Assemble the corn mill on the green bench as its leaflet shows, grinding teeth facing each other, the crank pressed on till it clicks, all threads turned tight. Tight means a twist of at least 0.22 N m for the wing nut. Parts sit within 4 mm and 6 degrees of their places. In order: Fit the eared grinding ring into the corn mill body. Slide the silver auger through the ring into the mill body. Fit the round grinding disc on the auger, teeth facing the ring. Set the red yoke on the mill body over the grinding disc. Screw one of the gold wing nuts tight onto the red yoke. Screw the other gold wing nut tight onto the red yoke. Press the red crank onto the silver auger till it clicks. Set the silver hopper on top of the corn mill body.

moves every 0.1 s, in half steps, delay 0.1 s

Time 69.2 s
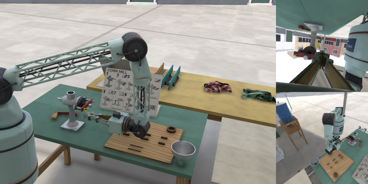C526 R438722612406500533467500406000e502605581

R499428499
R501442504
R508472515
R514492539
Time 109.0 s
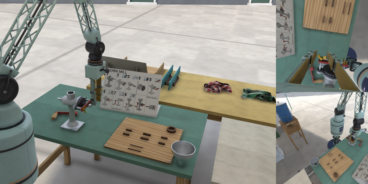C526 R450711642499600500468500405050e419517612

R539506483506500516500
R519508488509500524500
R503510494510500532500
R499512499514500539460
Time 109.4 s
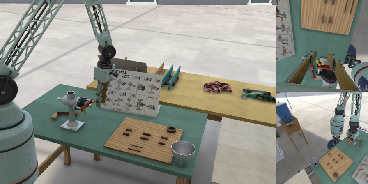C526 R455713640485599505468500405050e428520608

R497514497518500546460
R497514497519502550460
R497514497520502552500
R497514494520502555462
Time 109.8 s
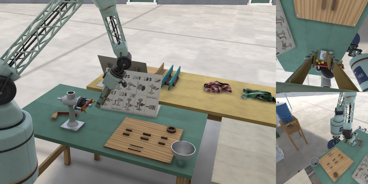C526 R455715640454587515468499405031e447532603

R497514494519502553500
R497514497519502550500
R495514494519500550500
R496514493519500550500
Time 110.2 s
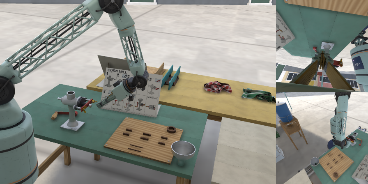C526 R454718639426562525468500405000e470554599

R497514494519502550500
R496514493516502550500
R497514494516502550500
R495512494518502549500
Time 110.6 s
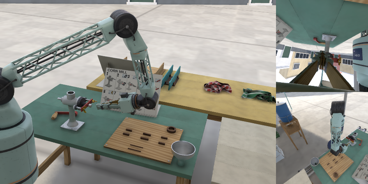C526 R454720638410529531468500405000e488582597

R486512497514502542500
R476510503510502532500
R470504509506500519500
R471502507502500509500
